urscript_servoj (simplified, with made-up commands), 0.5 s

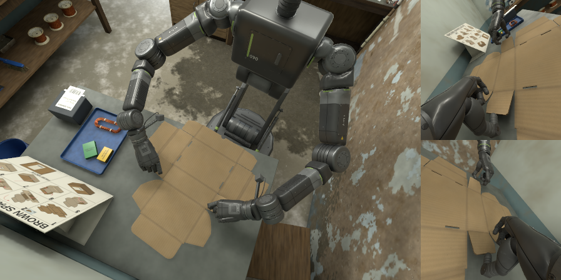R joints 61 39 -61 73 94 -51 -43, 591 -169 32, 9 14 -99, 50 85 17, 29, tips 16 16 107, 16 77 108, 6 44 74, -10 40 66, -22 39 60. L joints 55 31 -47 71 82 -59 -42, 596 143 31, 8 -14 -99, -49 86 -17, 29, tips 15 -16 107, 16 -77 108, 6 -44 75, -10 -40 66, -22 -39 60. Torso joints 274. Base. Camera 724 132 900, -37 -19 -91, -53 85 4
right: servoj([1.0600, 0.6790, -1.0581, 1.2666, 1.6344, -0.8921, -0.7512])
right: rq_move(178)
right: set_thumb([0.016, 0.016, 0.107])
right: set_index([0.016, 0.077, 0.108])
right: set_middle([0.006, 0.044, 0.074])
right: set_ring([-0.010, 0.040, 0.066])
right: set_little([-0.022, 0.039, 0.060])
left: servoj([0.9554, 0.5428, -0.8146, 1.2338, 1.4320, -1.0338, -0.7414])
left: rq_move(178)
left: set_thumb([0.015, -0.016, 0.107])
left: set_index([0.016, -0.077, 0.108])
left: set_middle([0.006, -0.044, 0.075])
left: set_ring([-0.010, -0.040, 0.066])
left: set_little([-0.022, -0.039, 0.060])
set_torso([0.274])
set_base([0.000, 0.000, 0.0000])

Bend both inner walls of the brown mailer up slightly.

right: servoj([1.0730, 0.6602, -1.0492, 1.2677, 1.6371, -0.8889, -0.7341])
right: rq_move(182)
right: set_thumb([0.017, 0.018, 0.106])
right: set_index([0.016, 0.077, 0.107])
right: set_little([-0.021, 0.039, 0.059])
left: servoj([0.9649, 0.5259, -0.8064, 1.2363, 1.4383, -1.0255, -0.7322])
left: rq_move(180)
left: set_thumb([0.016, -0.017, 0.107])
left: set_middle([0.006, -0.044, 0.074])
left: set_ring([-0.010, -0.040, 0.065])
left: set_little([-0.021, -0.039, 0.059])
set_base([0.000, 0.000, 0.0001])
